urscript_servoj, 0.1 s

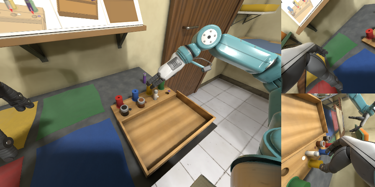R joints 89 84 -49 120 121 -64 -77, 507 -284 108, 52 11 -84, -18 98 1, 40, tips 15 19 124, 21 74 125, 4 74 126. L joints 145 37 -82 129 92 -96 93, 461 105 187, 0 0 -100, -100 0 0, 96, tips 15 12 123, 21 -106 124, 4 -106 125. Torso joints 85. Base. Head -32 42. Camera 250 -44 358, 63 -39 -67, -53 -85 0
servoj([1.5476, 1.4710, -0.8619, 2.0956, 2.1143, -1.1238, -1.3483]) # right
rq_move(149) # right
set_thumb([0.015, 0.019, 0.124]) # right
set_index([0.021, 0.074, 0.125]) # right
set_middle([0.004, 0.074, 0.126]) # right
servoj([2.5360, 0.6416, -1.4283, 2.2580, 1.6053, -1.6828, 1.6162]) # left
rq_move(0) # left
set_thumb([0.015, 0.012, 0.123]) # left
set_index([0.021, -0.106, 0.124]) # left
set_middle([0.004, -0.106, 0.125]) # left
set_torso([0.085])
set_base([0.000, 0.000, 0.0000])
set_head([-0.5581, 0.7340])

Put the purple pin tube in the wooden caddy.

servoj([1.6444, 1.3623, -0.9400, 1.9642, 2.0194, -1.1601, -1.3212]) # right
set_thumb([0.016, 0.019, 0.125]) # right
servoj([2.5328, 0.6420, -1.4307, 2.2585, 1.6023, -1.6808, 1.6161]) # left
set_torso([0.086])
set_base([0.000, 0.000, -0.0002])
set_head([-0.5606, 0.7330])
